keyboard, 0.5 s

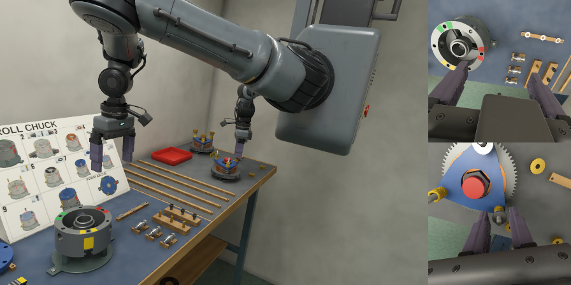R 168 417 1296, 0 100 0, -3 0 100, 31. L -226 302 738, 0 100 0, 48 0 88, 94. Base. Camera 1376, 4 28 96, 99 -14 0

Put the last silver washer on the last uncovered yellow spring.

R> r31 w10 i2 e1 j8 x1
